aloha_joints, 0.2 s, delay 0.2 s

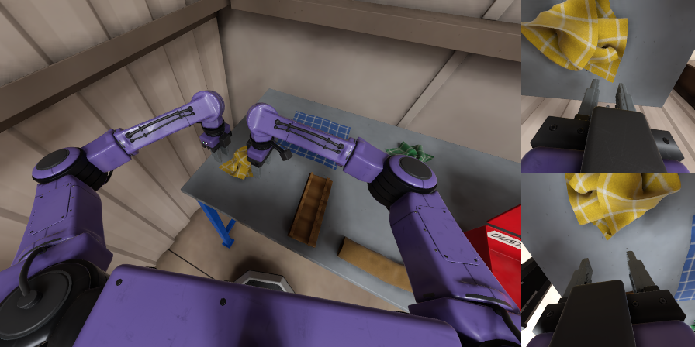R joints 82 5 95 76 -61 -113 37, 497 64 74, -1 0 -100, 94 -34 -1, 60. L joints 77 48 102 97 -61 -114 -29, 529 218 75, 0 0 -100, -92 40 0, 30. Torso joints 747. Base. Head 9 56. Camera 121 11 600, 55 8 -83, 15 -99 0
[1.341, 0.842, 1.782, 1.688, -1.062, -1.992, -0.501, 0.32, 1.434, 0.082, 1.656, 1.321, -1.068, -1.972, 0.650, 0.63, 0.747, 0.000, 0.000, 0.000, 0.151, 0.978]

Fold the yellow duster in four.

[1.339, 0.838, 1.782, 1.684, -1.070, -1.987, -0.519, 0.32, 1.433, 0.075, 1.655, 1.305, -1.076, -1.965, 0.637, 0.63, 0.747, 0.000, 0.000, 0.000, 0.151, 0.976]
